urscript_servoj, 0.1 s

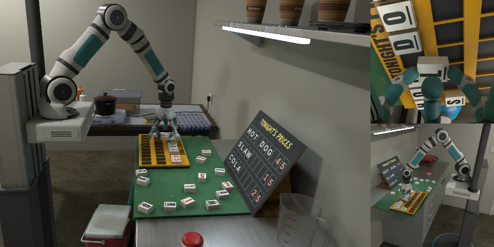R joints -28 34 110 -1 36 -88, 503 232 81, 0 -1 -100, -45 89 -1, 96, tips 0 -119 127, 112 -36 129, 18 22 147, 13 -17 93, -25 -9 147. Torso joints 806. Base. Camera 365 -1251 653, 15 93 -32, 99 -14 5
servoj([-0.4843, 0.5851, 1.9217, -0.0090, 0.6367, -1.5445])
rq_move(99)
set_thumb([0.000, -0.119, 0.127])
set_index([0.112, -0.036, 0.129])
set_middle([0.018, 0.022, 0.147])
set_ring([0.013, -0.017, 0.093])
set_little([-0.025, -0.009, 0.147])
set_torso([0.806])
set_base([0.000, 0.000, 0.0000])

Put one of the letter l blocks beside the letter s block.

servoj([-0.5832, 0.6093, 1.8861, 0.0049, 0.6489, -1.5693])
rq_move(124)
set_thumb([0.000, -0.118, 0.127])
set_index([0.112, -0.036, 0.130])
set_middle([0.010, 0.015, 0.143])
set_ring([0.013, -0.016, 0.093])
set_little([-0.014, -0.002, 0.142])
set_base([0.000, 0.000, 0.0001])
